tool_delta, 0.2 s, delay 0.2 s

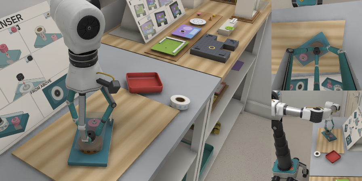R -103 530 592, 0 100 0, -91 0 -41, 22, tips 0 -18 199, 15 9 199, -15 9 199. Camera 592, 1 56 83, 100 -2 0

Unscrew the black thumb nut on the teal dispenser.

R500500500500500526502t500499500i501501500m499501500
